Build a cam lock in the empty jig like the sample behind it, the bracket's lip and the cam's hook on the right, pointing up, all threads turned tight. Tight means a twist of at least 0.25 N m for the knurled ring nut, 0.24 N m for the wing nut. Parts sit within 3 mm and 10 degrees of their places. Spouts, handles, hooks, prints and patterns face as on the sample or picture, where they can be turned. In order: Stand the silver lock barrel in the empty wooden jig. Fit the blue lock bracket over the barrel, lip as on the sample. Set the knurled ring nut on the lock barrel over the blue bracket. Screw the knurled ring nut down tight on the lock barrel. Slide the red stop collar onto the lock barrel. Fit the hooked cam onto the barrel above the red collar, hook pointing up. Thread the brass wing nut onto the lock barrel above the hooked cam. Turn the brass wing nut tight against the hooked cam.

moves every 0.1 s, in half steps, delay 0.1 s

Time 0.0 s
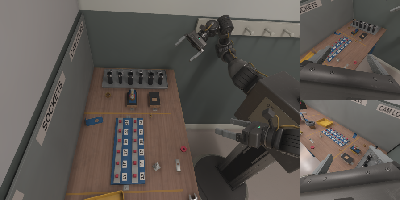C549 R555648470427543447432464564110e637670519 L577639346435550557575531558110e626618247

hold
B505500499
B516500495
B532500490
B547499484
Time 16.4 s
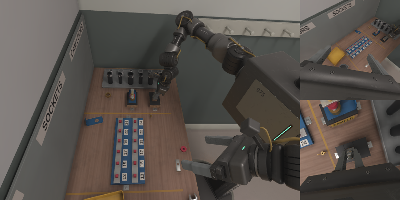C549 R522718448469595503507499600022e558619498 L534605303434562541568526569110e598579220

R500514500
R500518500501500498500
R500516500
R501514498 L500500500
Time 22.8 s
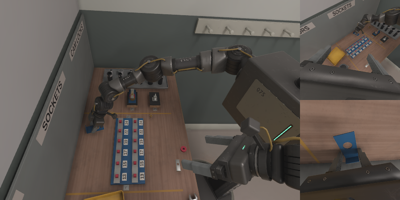C549 R432731392461591487533500406045e511642424 L534605304434562541568526569110e598579220

hold
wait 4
R502484504500496500500
R507470507504490501500
R521450516515472503500
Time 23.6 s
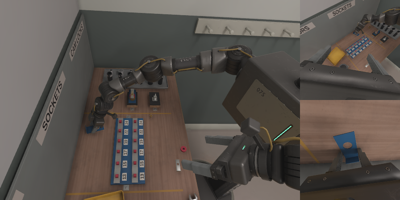C549 R432731392461591487533500406045e511641425 L534605303434562541568526569110e598579220

R540444526528450501500
R557448540538428501500e500434569
R569460548546414499500
R574472551547408497500
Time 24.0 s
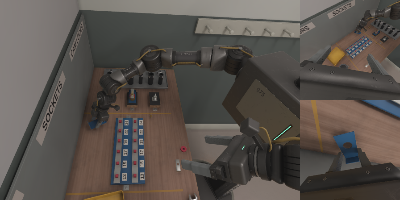C549 R438721397463592490558514420045e510632436 L534605304434562541568526569110e598579220

R574474551548404496500
R574476551548402493500
R574476551546402492500e509448537
R575476549543402490500e510446535
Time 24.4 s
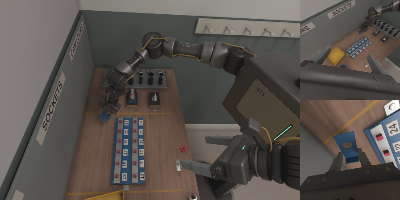C549 R452716406469595498592530475045e512622447 L534605304434562541568526569110e598579220

R576476552542402487500e511450534
R576476552541402484500
R574474551540402483500
R574476551539402480500
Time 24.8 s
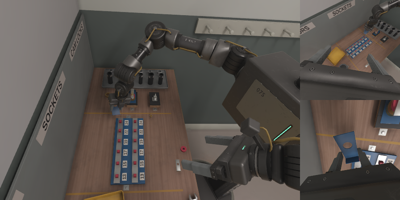C549 R466712415474596506589521541045e515613453 L534605303434562541568526569110e598579220

R574476551538402479500e519484536
R574476551534402477500e519486534
R573476550532402473500e520480532
R573478550530402472500
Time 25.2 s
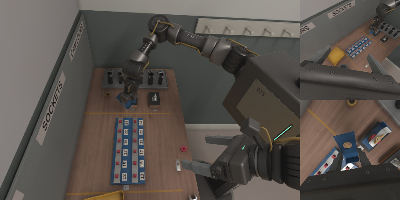C549 R480707425480597515546495589045e518609460 L534605304434562541568526569110e598579220

R574480551531402470500
R573484550528402468500
R574490551527402465500e513480516
R573492550527402463500e512480515
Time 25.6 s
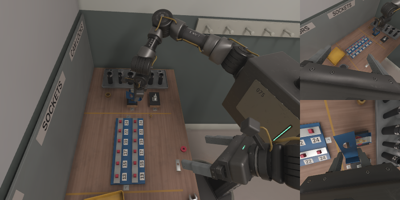C549 R494703435486596524482474595045e522605466 L534605304434562541568526569110e598579220

R574492551525404462500e511484512
R574496551523404458500
R573502550521406457500
R571508549520408455500
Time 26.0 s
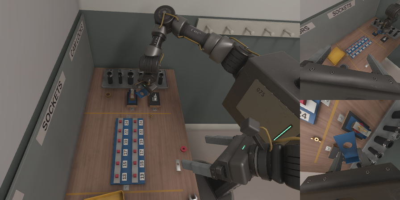C549 R507702444492594532424473560045e525602469 L534605304434562541568526569110e598579220

R566514545516416458500
R551518536512434467500
R538522525509452475500e499512502
R520520513505472484500e494510494
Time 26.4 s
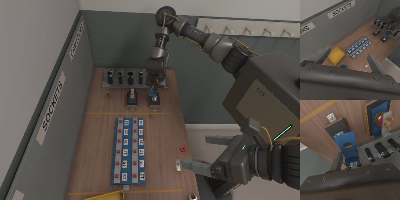C549 R520705453497592539401493508045e527605472 L534605304434562541568526569110e598579220

R511514505e494502494
R504508501499496497500e500504500
hold
hold
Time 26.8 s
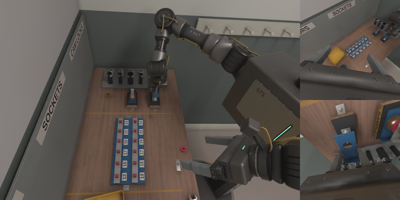C549 R522708454498591541400500495045e526606472 L534605303434562541568526569110e598579220

hold
hold
R500512500
R499526502
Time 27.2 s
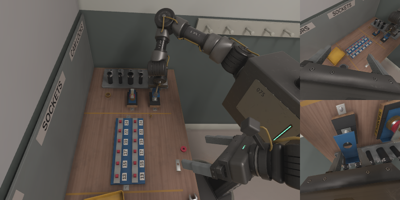C549 R523708454498591541400500495045e526607472 L534605304434562541568526569110e598579220

R499536502
R500538500
R500530500
R501522498
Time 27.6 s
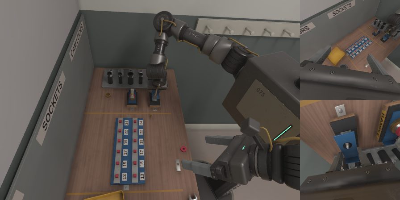C549 R522713455499591541400501495045e525610471 L534605304434562541568526569110e598579220

R500516500
R501520498
R500526500
R500530500
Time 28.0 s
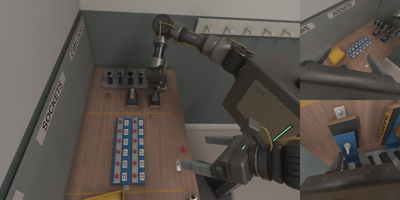C549 R522718455498591541400500495045e524613470 L534605304434562541568526569110e598579220

R500526500e499524497 Le500498500
R501518498e502520501
Re503512502
hold
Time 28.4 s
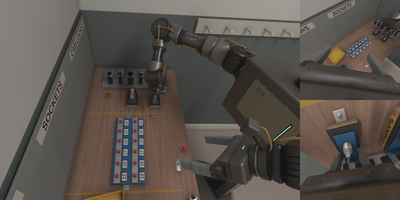C549 R522723455498591541400501495045e523617469 L534605304434562541568526569110e598579220

hold
hold
R500500500
R500500500500500500516
hold
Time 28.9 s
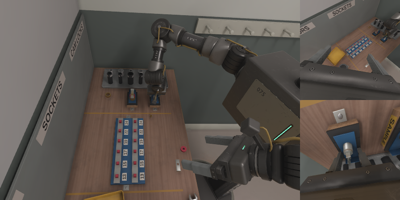C549 R522723455498591541400500495045e524617469 L534605304434562541568526569110e598579220

hold
hold
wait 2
R500484500
R500466500
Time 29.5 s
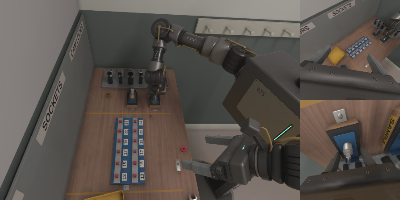C549 R522723455498591541400500495061e524617469 L534605304434562541568526569110e598579220

R500434500
R497414501501502503500
R480414501499514509500
R456432502493528517496
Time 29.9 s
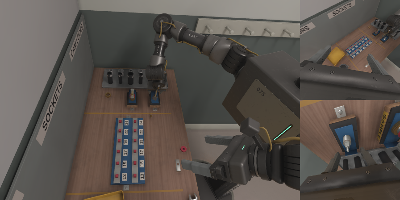C549 R522713455498591541400500495061e526612472 L534605304434562541568526569110e598579220

R424456503489548528500
R397472504484566540500
R377482505479580543500e515490514
R368484504475584546500e509490508
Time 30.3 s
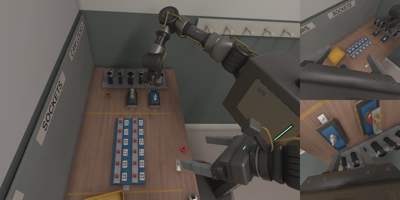C549 R510703455493593536404484523057e531607478 L534605303434562541568526569110e598579220

R366486503473586545500
R366492503470588545500
R369508503468586541500
R375528504467580536500e482534484
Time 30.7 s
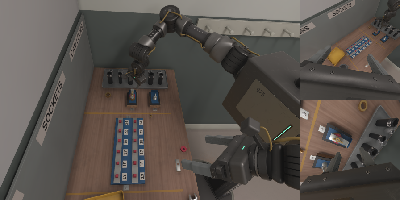C549 R485700456484595526438470573057e531606478 L534605304434562541568526569110e598579220

R381552503466576533500
R384568503466574530500
R394572502468570527500
R406568501469562522500
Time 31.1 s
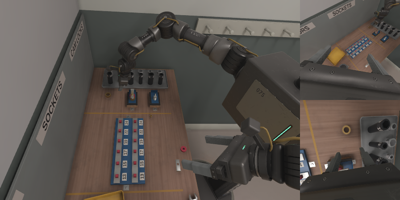C549 R463708457474595516489480597057e527613473 L534605304434562541568526569110e598579220

R431558500475546517500
R452546500482532512500
R474532500490518508500
R487520498
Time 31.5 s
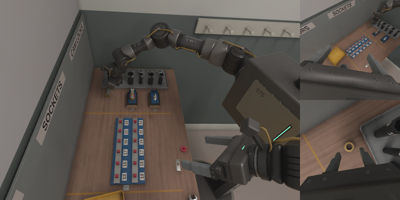C549 R448719457468594510523498597057e522622466 L534605303434562541568526569110e598579220

R496510499
hold
hold
hold
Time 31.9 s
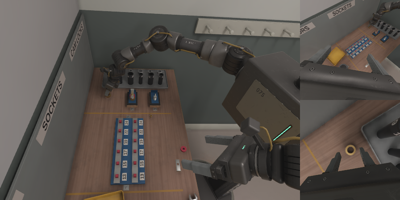C549 R446722457467594509527500596057e521625464 L534605304434562541568526569110e598579220

R500514500
R499526502
R494538501
R491538503
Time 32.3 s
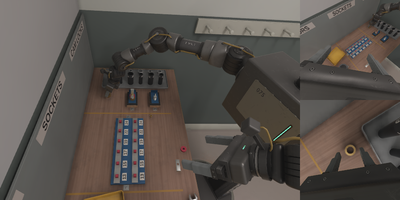C549 R446725457467594509527500596057e521626463 L534605304434562541568526569110e598579220

R492534502
R493520503
R497508501
hold
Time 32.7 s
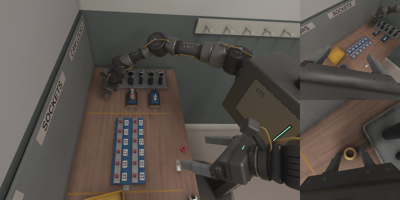C549 R445730458467594509527500596057e519631460 L534605304434562541568526569110e598579220

hold
R500500500500500500460
R500500500500500500460
R500500500500500500460
hold
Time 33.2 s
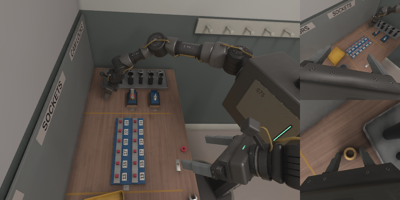C549 R445731458467594509527500596057e519631459 L534605304434562541568526569110e598579220

R500500500500502500460
R500500500500500500490
R500500500500500500490
R500500500500500500490
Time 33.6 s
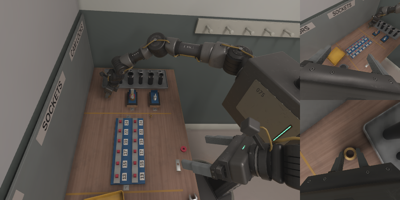C549 R445731458467594509527500596036e519631459 L534605304434562541568526569110e598579220

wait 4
R504484501
R513466499500498500500
R539440495500492500500
R570424491500488500500
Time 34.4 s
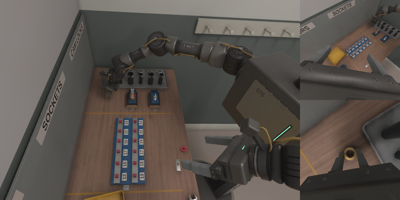C549 R445728458467594509527500596036e520629461 L534605304434562541568526569110e598579220

R599414488498482499500
R612416485498480499500
R620418485499478497500e582456590
R621424483499478497500e583466581
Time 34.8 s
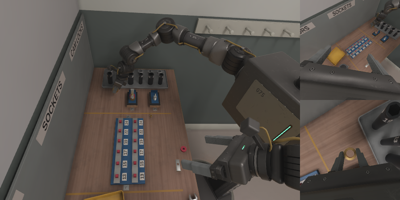C549 R461714456466594506517500599036e531619478 L534605304434562541568526569110e598579220

R626444482499478497500e585482570
R635468481499476497500e587498564
R639490481500476500500
R644502482500474500500
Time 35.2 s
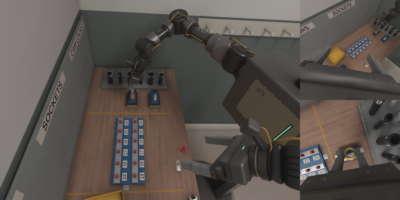C549 R484703452466594501503500600036e548615492 L534605303434562541568526569110e598579220

R642510483500476500500
R638512483498476499500
R612516485498480499500
R584520488500484500500
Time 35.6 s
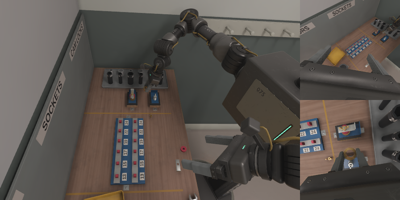C549 R510704449466594496488500599036e564617501 L534605304434562541568526569110e598579220

R548520493
R524516496500496500500
R508510498
hold
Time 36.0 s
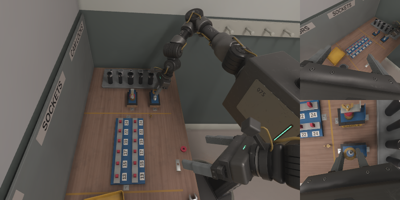C549 R522707447466594493480500598036e570617504 L534605304434562541568526569110e598579220

hold
hold
R500512500
R500526500
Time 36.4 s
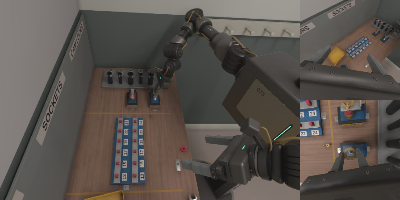C549 R522708447466594493480500598036e571617504 L534605304434562541568526569110e598579220

R499538502
R499538502
R500530500
R501522498
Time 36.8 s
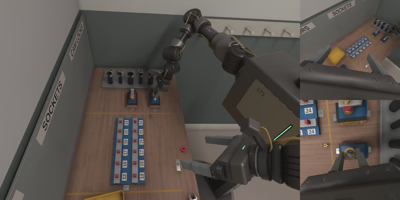C549 R522713448466594493480500598036e568618503 L534605304434562541568526569110e598579220

R503516499
R502518501
R500522500
R500524500
